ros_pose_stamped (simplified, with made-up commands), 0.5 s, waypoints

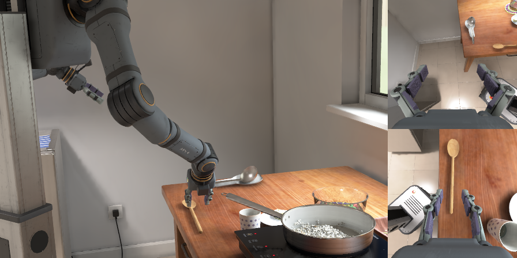R 348 -295 94, 48 43 -77, 68 -74 0, 44. L 569 282 357, 56 -52 -64, -73 -68 -9, 106. Camera -941 -1147 632, 82 54 -20, 54 -84 -5
right_pose: {position: {x: 0.3476, y: -0.2949, z: 0.0944}, orientation: {x: -0.875, y: -0.342, z: -0.320, w: 0.123}}
right_gripper: {position: 0.0441}
left_pose: {position: {x: 0.5695, y: 0.2823, z: 0.3572}, orientation: {x: 0.824, y: -0.379, z: 0.400, w: 0.131}}
left_gripper: {position: 0.1060}

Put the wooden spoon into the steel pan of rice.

right_pose: {position: {x: 0.3699, y: -0.2717, z: 0.0198}, orientation: {x: -0.877, y: -0.337, z: -0.319, w: 0.126}}
right_gripper: {position: 0.0341}
left_pose: {position: {x: 0.5698, y: 0.2826, z: 0.3569}, orientation: {x: 0.824, y: -0.379, z: 0.401, w: 0.131}}
